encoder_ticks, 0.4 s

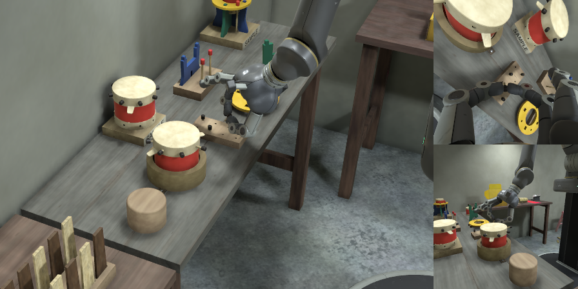R joints 9 37 0 131 10 -29 41, 603 -90 88, 59 -11 -80, 54 -68 49, 4, tips 0 -16 157, 30 95 176, 0 12 160, -30 107 171. Torso joints 685. Camera 208 1260 1021, 24 -78 -58, -95 -32 3
2148,2470,2047,3540,2164,1717,2514,4,0,-16,157,30,95,176,0,12,160,-30,107,171,685

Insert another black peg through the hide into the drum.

2257,2538,2132,3648,2149,1291,2691,0,0,-3,150,30,94,176,0,-8,148,-30,108,171,685
